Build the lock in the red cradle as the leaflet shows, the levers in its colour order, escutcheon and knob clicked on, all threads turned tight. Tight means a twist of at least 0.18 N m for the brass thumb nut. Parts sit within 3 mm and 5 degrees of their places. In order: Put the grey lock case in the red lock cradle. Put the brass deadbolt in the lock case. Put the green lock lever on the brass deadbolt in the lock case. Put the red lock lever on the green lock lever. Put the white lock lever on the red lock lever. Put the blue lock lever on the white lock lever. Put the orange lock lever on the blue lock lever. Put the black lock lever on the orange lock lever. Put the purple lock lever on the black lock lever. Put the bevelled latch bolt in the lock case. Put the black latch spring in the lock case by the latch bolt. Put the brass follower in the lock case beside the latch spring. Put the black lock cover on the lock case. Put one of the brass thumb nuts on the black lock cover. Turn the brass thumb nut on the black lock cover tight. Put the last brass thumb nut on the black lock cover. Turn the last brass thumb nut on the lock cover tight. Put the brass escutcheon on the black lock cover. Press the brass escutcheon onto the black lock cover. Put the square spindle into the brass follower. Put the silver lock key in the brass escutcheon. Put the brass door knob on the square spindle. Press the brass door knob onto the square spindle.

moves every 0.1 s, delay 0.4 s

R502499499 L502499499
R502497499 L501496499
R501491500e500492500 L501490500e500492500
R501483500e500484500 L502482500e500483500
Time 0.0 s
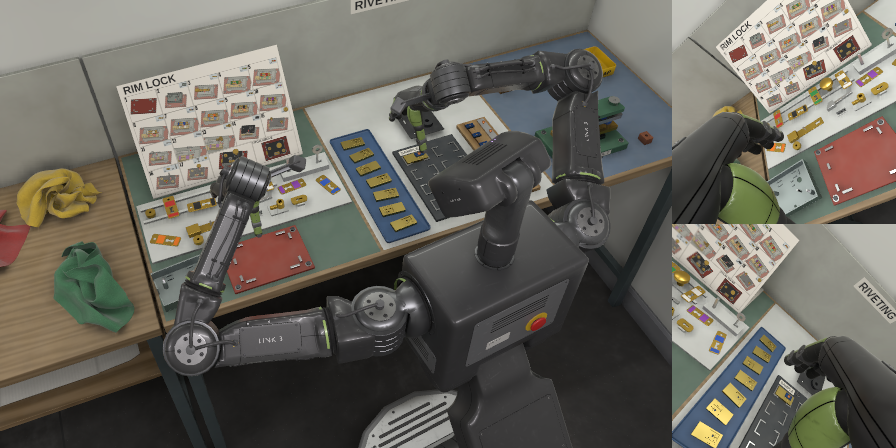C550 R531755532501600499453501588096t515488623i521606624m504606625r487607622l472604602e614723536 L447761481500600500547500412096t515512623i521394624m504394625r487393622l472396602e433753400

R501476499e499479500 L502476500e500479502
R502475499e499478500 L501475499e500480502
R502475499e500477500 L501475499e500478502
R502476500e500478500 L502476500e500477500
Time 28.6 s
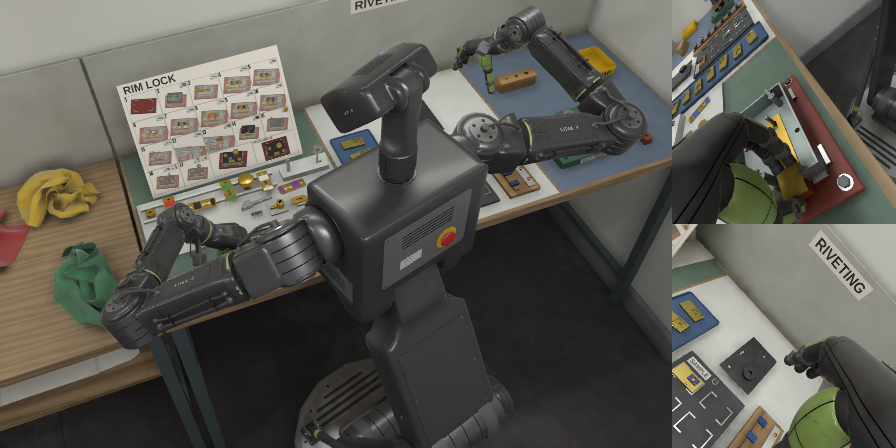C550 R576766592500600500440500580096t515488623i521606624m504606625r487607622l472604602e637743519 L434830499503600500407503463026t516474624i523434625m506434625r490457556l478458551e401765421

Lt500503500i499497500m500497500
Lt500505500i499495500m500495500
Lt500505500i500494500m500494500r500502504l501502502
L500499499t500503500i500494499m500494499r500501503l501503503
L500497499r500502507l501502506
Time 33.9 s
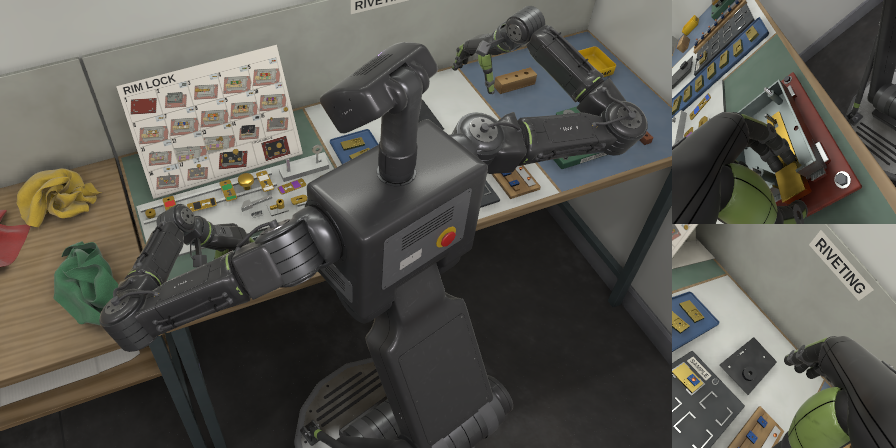C550 R575766592500600500440500580096t515488623i521606624m504606625r487607622l472604602e637743519 L433830498502600501408502461036t515479624i524428625m506428625r491460559l479461554e401765420

L500495499l500500503
L500498499r500500502l500500503
hold
Lr500500502
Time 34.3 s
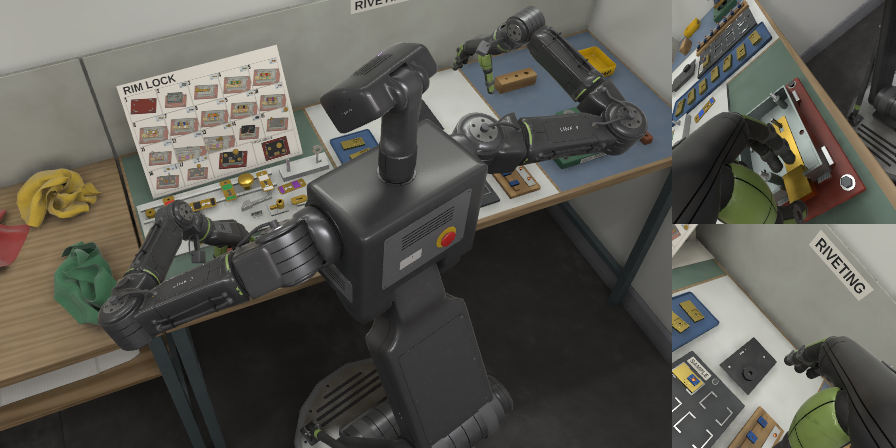C550 R575766592500600500440500580096t515488623i521606624m504606625r487607622l472604602e637743519 L433826498502600501408502461036t515479624i524428625m506428625r491460561l479461556e400763419

L500498500500499500500t500507500i500493500m500493500r500500502l500500501
L499493507500495500500t500519501i500481501m500481501l500500501
L496488516500489500500t500521500i500479500m500480500r499500502
L494489529500481500500t500515500
L492493539500474500500e498501517
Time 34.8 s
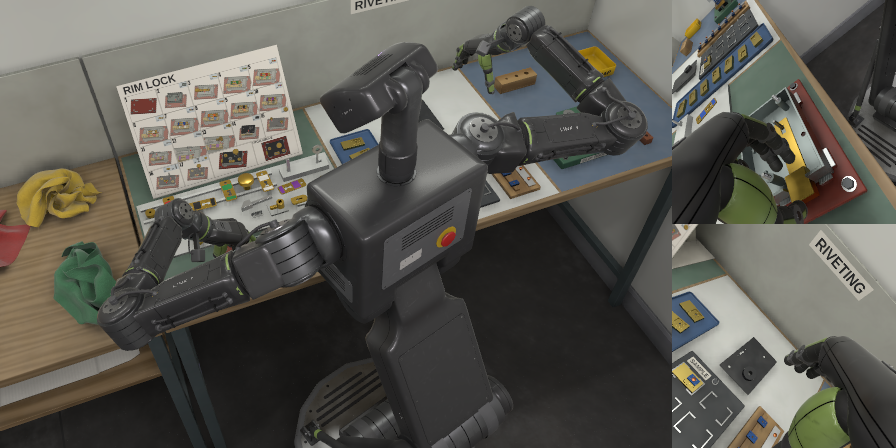C550 R575766592500600500440500580096t515488623i521606624m504606625r487607622l472604602e637743519 L433825498502600501408502461039t515480624i524426625m506426625r491460564l479461559e400763419

L491496543500470500500r500499501
L491497542500469500500
L492498541500469500500
L492499540501469500500
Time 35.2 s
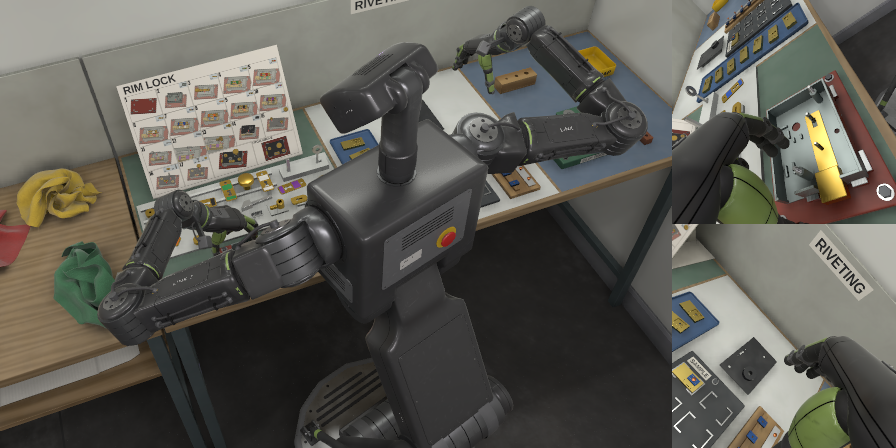C550 R575766592500600500440500580096t515488623i521606624m504606625r487607622l472604602e637743519 L431821508502600501419502442078t515499624i524406625m506407625r490461565l479461559e400763422

L492500539501469500500
L492500539500469500500
L492499540500469500500
L491500541501469500500
